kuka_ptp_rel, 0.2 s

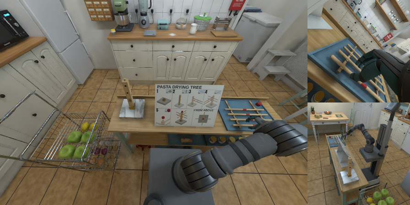R joints 69 51 -8 76 70 61 -115, 341 -463 66, 26 1 -97, 97 0 26, 28, tips 13 19 105, 18 60 105, 3 60 105. Torso joints 481. Base. Camera 15 157 688, 62 2 -78, 3 -100 0

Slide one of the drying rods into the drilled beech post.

PTP_REL {A1 -0.03, A2 -0.22, A3 0.02, A4 0.30, A5 0.04, A6 -0.09, A7 -0.12}
GRIP(28.3)
SET_base({forward 0.0, left -16.3, turn_left 0.01})
